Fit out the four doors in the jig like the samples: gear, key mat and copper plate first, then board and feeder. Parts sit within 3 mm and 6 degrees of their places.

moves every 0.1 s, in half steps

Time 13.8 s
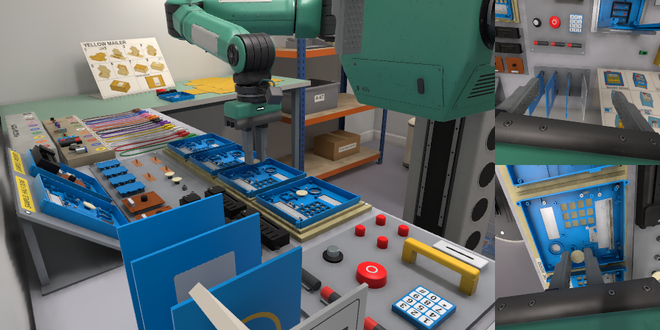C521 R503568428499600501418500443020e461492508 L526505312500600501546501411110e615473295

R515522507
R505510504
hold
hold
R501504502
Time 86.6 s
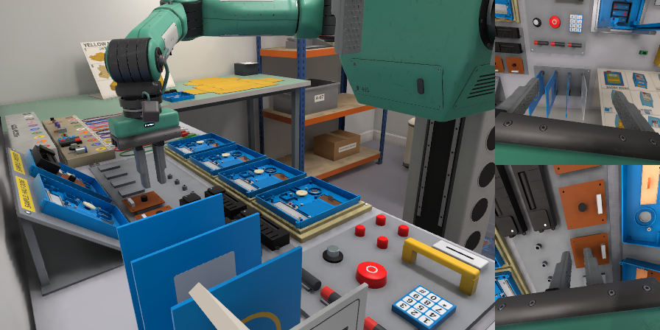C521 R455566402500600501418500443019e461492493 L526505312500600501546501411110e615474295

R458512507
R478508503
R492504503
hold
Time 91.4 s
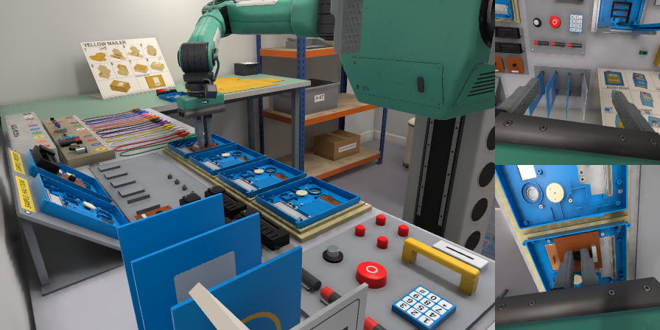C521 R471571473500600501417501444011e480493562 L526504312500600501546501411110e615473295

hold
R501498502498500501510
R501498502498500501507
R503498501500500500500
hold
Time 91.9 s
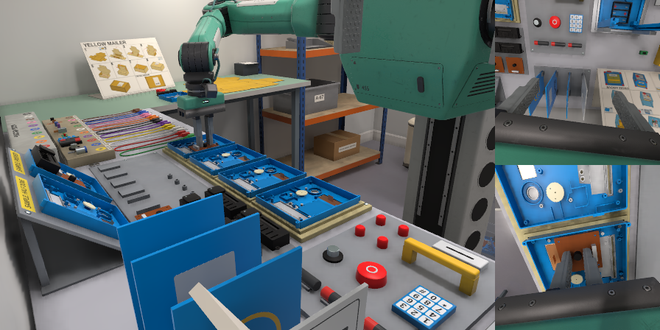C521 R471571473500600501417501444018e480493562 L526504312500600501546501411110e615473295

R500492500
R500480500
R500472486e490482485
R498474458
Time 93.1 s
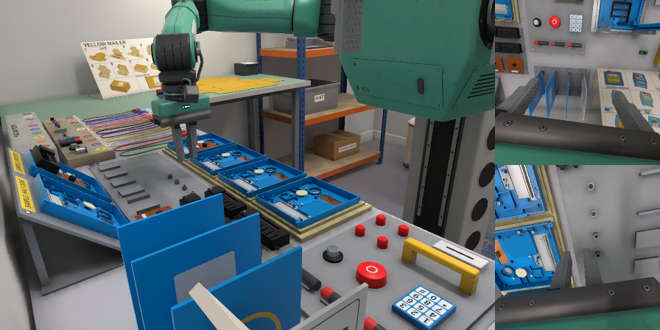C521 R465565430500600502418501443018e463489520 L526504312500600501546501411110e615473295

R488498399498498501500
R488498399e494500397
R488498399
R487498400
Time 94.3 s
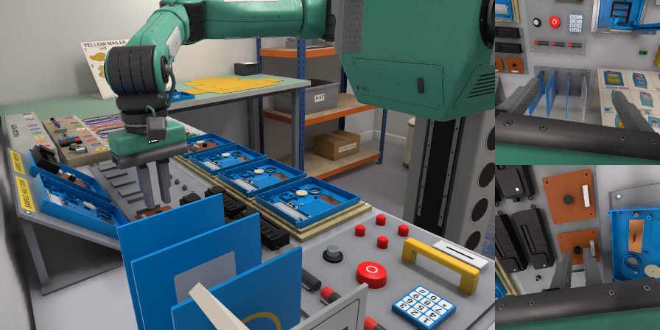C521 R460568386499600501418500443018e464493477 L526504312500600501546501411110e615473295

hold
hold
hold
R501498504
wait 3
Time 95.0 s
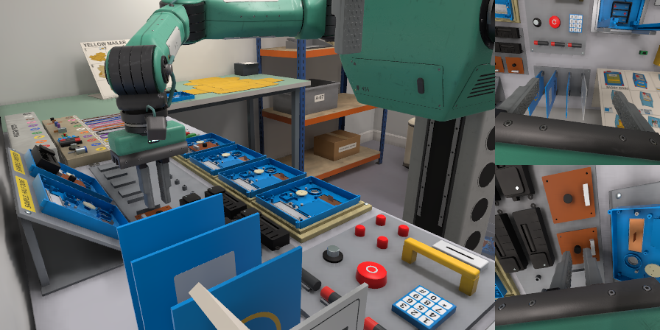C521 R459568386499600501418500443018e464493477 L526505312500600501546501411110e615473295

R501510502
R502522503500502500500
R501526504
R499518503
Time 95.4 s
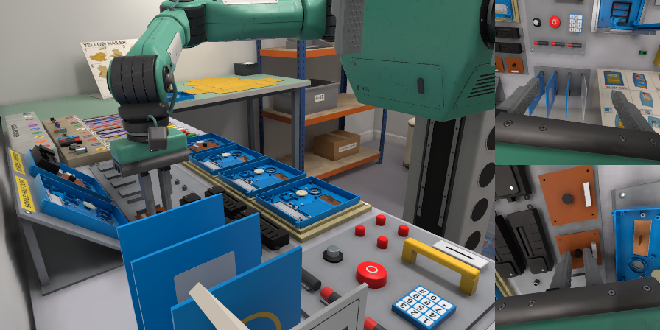C521 R460571387499600501418500443018e464495477 L526505312500600501546501411110e615473295

R501508502
R501502502
hold
R501498502500500500482
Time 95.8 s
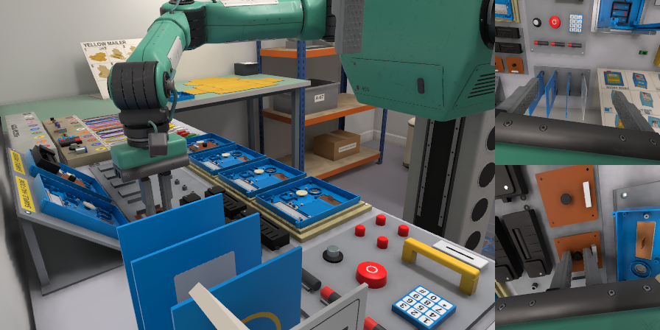C521 R459573387499600501418500443018e464496477 L526505312500600501546501411110e615473295

hold
hold
hold
R501492504
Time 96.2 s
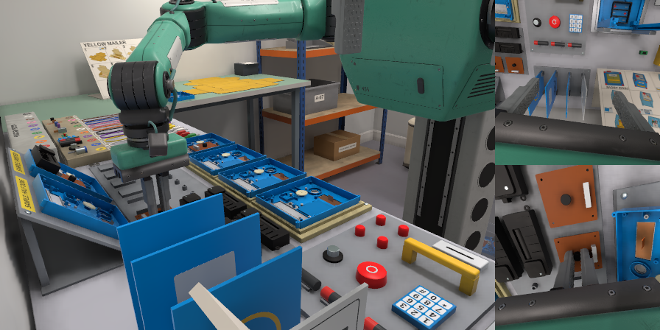C521 R459573386499600501418500443011e464496476 L526505312500600501546501411110e615473295

R501480504
R505466511
R511454524
R523458545
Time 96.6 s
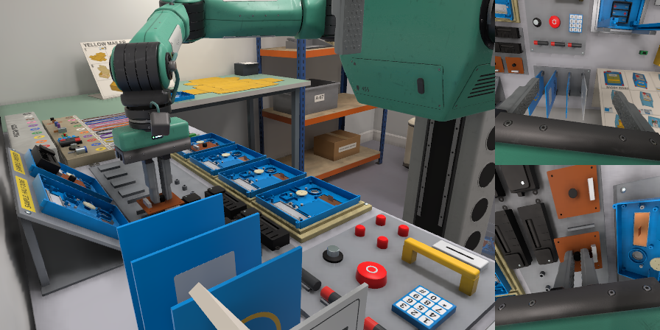C521 R461566390499600501418500443011e464493480 L526505312500600501546501411110e615473295

R535474568
R541486584
R544494589e492488573
R546498587e496488571
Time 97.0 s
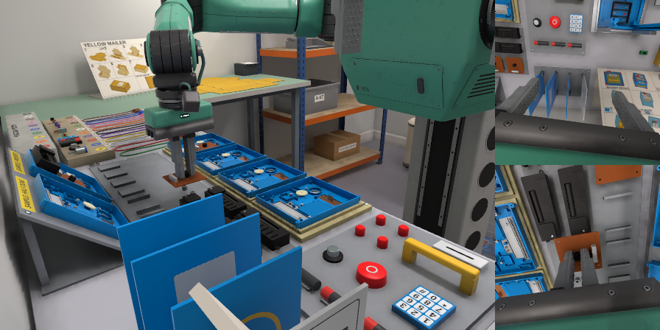C521 R469563405499600501418500443011e461489496 L526504312500600501546501411110e615473295

R545500586e498494572
R544500589e502494577
R545500590
R543500587
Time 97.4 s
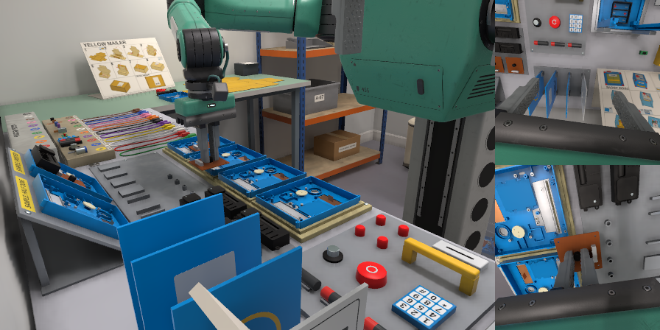C521 R479564424499600501418500443011e462487513 L526505312500600501546501411110e615474295

R543500587
R541504581
R535510568
R527518550
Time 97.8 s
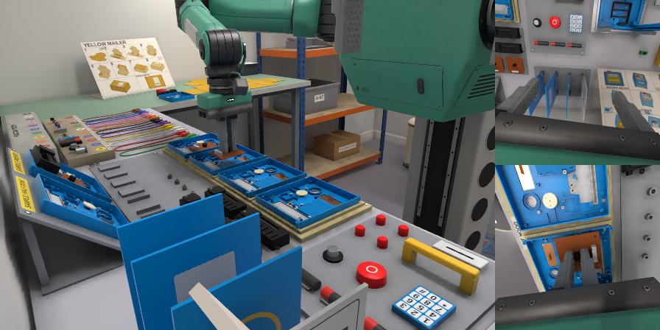C521 R488565443500600501417500444011e464488528 L526504312500600501546501411110e615474295

R516522530
R507516514
R502506506
hold
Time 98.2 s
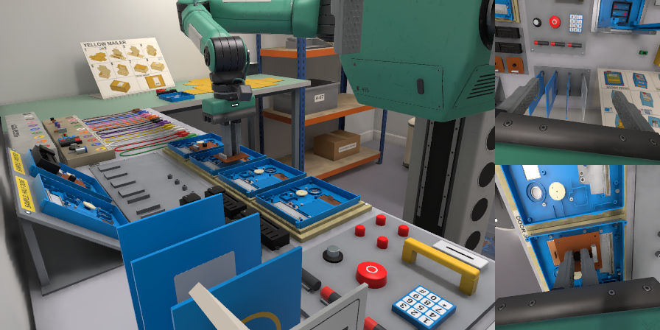C521 R489568445500600501417501443011e465490531 L526505312500600501546501411110e615474295

hold
R503504501
R502512499
R502514499e497502492
R501512502
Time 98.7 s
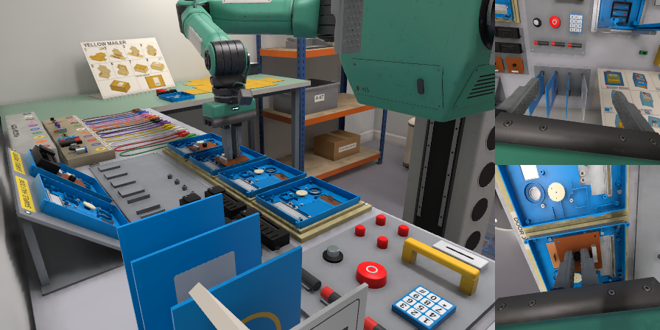C521 R490570445500600501418501443011e465491531 L526504312500600501546501411110e615473295

R501506502
hold
hold
R501498502500500500510
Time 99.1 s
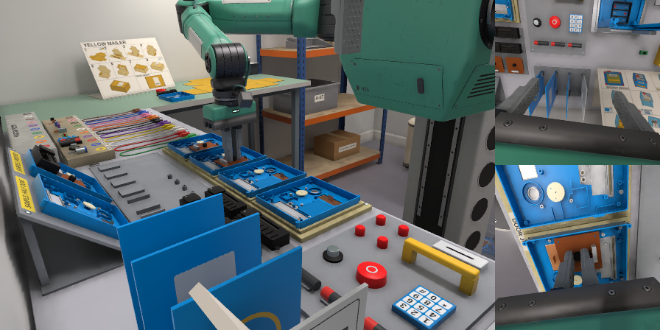C521 R490571445500600501418501443011e465491530 L526505312500600501546501411110e615473295

R501498502500500500507
hold
hold
R501496502
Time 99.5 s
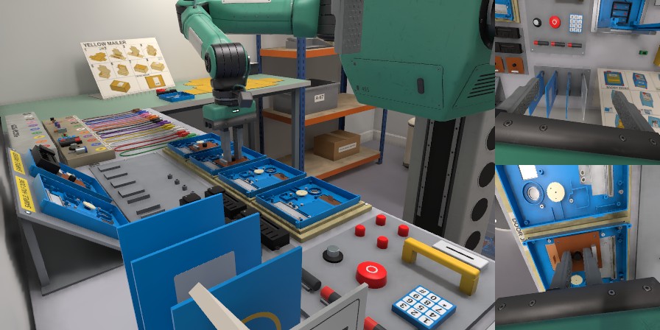C521 R490571445500600501418501443018e465491530 L526504312500600501546501411110e615473295

R501484502
R501474497
R493472473
R487476443
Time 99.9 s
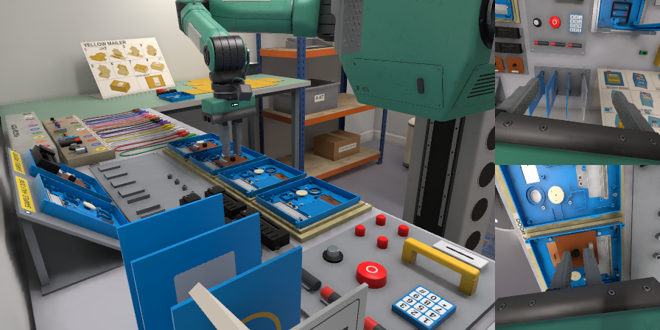C521 R489567443500600501418501443018e464489529 L526504312500600501546501411110e615473295

R480486419
R477494404
R477498399e490496400
R476498398498500501500
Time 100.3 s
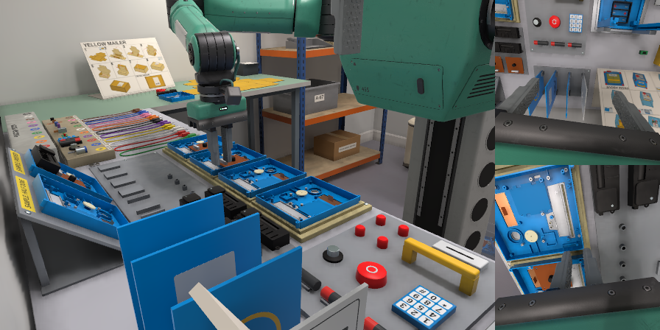C521 R485565425500600502417501444018e461488509 L526505312500600501546501411110e615474295

R475496401
R474496399
R475500401
R475500401
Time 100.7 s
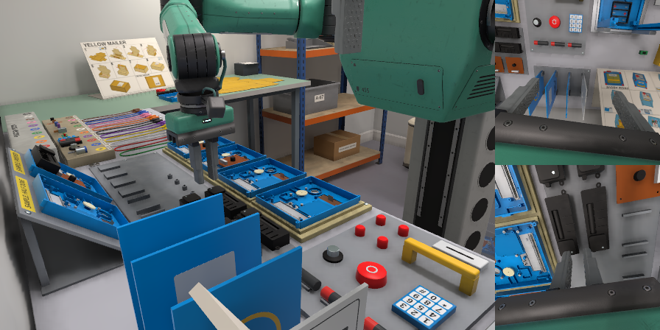C521 R478565400500600502417501444018e462489488 L526504312500600501546501411110e615474295

R474498399
R476498402
R478502415498502501500
R480506429
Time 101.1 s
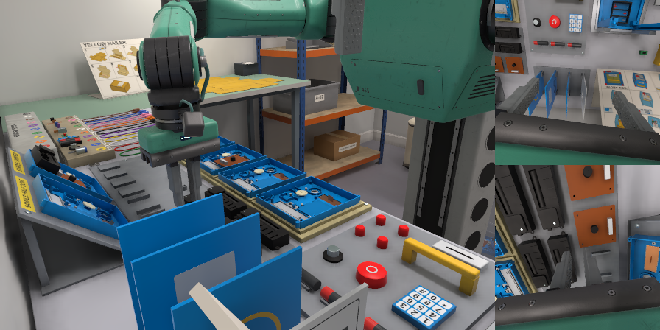C521 R473566378500600502417501444018e467492469 L526505312500600501546501411110e615474295

R486510451
R492512474
R496508491
R499502498
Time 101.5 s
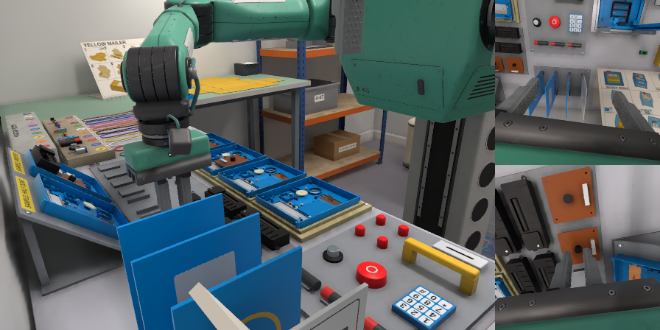C521 R470568370499600502417500444018e470495461 L526505312500600501546501411110e615474295

hold
hold
R501510504
R501522504500498500500
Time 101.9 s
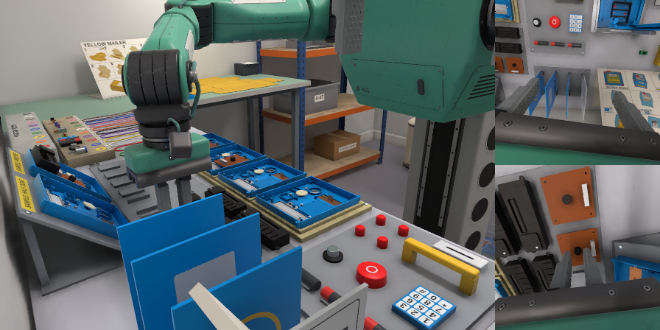C521 R470570370499600501417500444018e470495461 L526505312500600501546501411110e615474295

R499524503
R501520502
hold
hold
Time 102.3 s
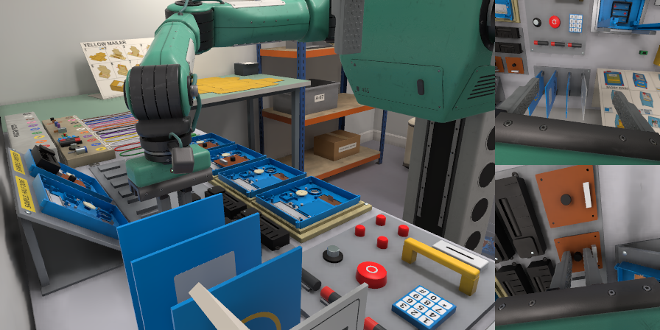C521 R470573370499600501418500443018e470498461 L526505312500600501546501411110e615474295

R499498503500500500482
hold
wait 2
R501496502
R501486502
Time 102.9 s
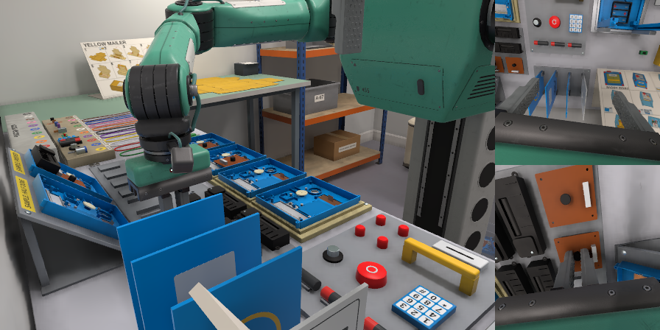C521 R470573370499600502418500443011e470498461 L526505312500600501546501411110e615474295

R503470505
R514458520
R527454535
R543466555
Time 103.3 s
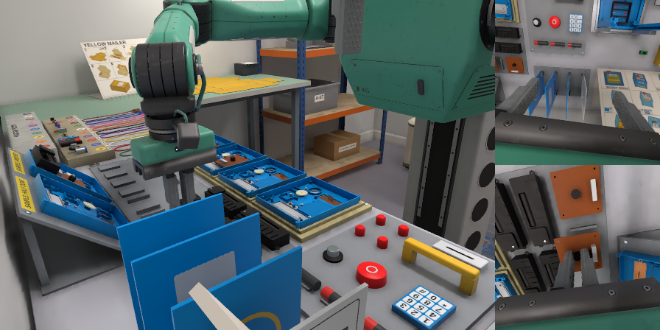C521 R472567373499600501417500444011e469493465 L526505312500600501546501411110e615474295

R560484573e481476554
R564494582
R568496584
R567498583
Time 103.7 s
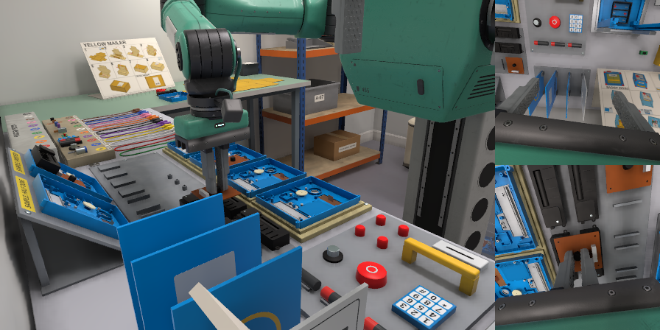C521 R487564391499600501418500443011e464488478 L526504312500600501546501411110e615474295

R566500581
R567502583
R566502581
R556506571
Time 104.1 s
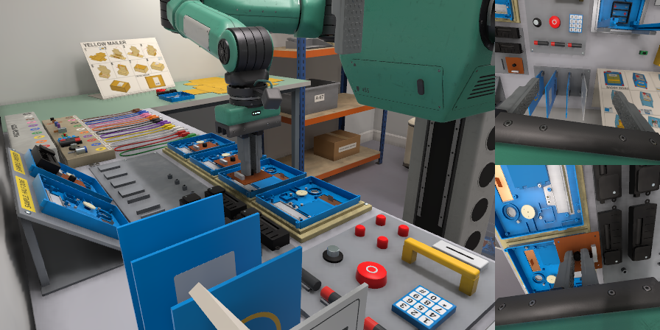C521 R501564408499600501417500444011e462487489 L526505312500600501546501411110e615474295

R546512560e497502527
R530520540e497506514
R516522520500500500500
R508514509
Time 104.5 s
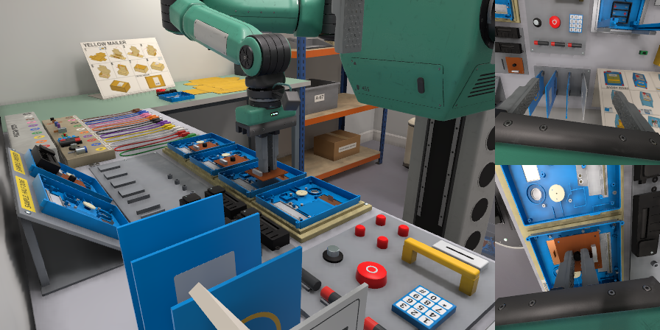C521 R508568417499600501417500444011e462488493 L526504312500600501546501411110e615473295

hold
hold
R498502501
R500508500
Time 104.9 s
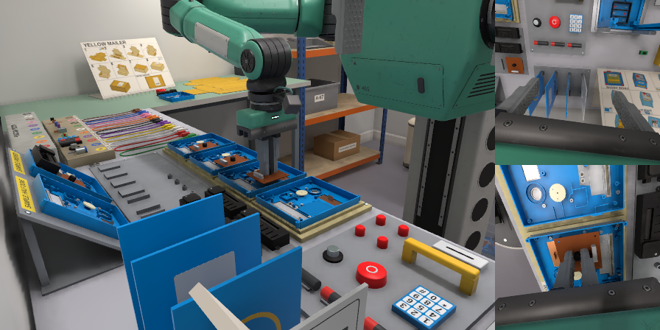C521 R508569417500600501417500444011e462489493 L526505312500600501546501411110e615473295

R501512502
R501512502
hold
hold
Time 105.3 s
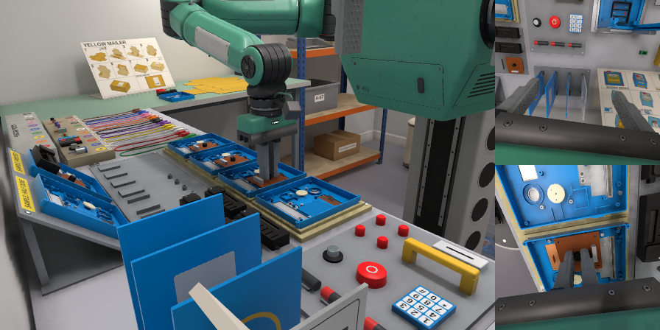C521 R508571417500600501417500444011e462491492 L526505312500600501546501411110e615473295

hold
R501500504500500500510
R499500503500500500507
hold
R501498502
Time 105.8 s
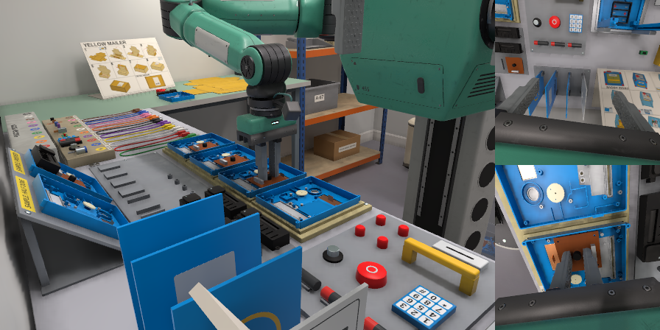C521 R508571417500600501417500444018e462491492 L526505312500600501546501411110e615473295

R502492503
R502480503
R496472491500496500500
R486472469500488500500
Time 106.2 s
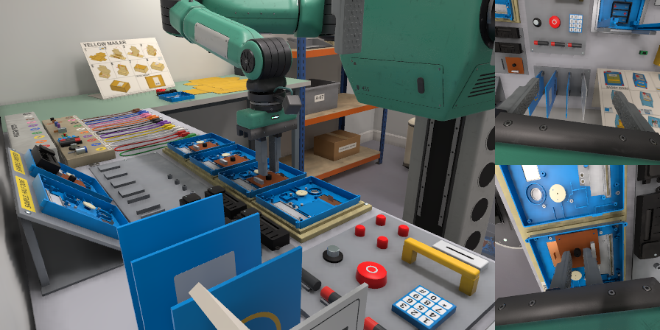C521 R508568416500600502418501443018e462489492 L526504312500600501546501411110e615473295

R477480445500480500500
R469490427500470500500
R465496417498464501500
R464496416498464501500
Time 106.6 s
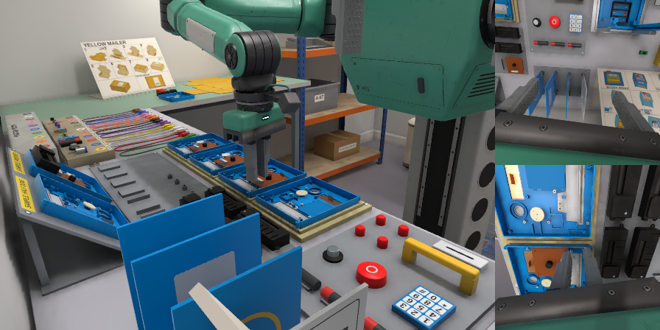C521 R501565401499600502432501427018e463489482 L526505312500600501546501411110e615473295

R464496416500464500500
R463498414500464500500
R464500416497464499500
R463500418497464499500
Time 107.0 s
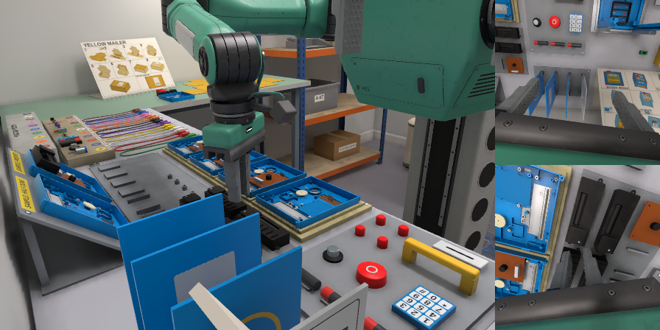C521 R494565384499600502451502413018e467491468 L526505312500600501546501411110e615473295

R462498417498464501500
R464498416498464501500
R467500421498464501500
R471504433498462501500
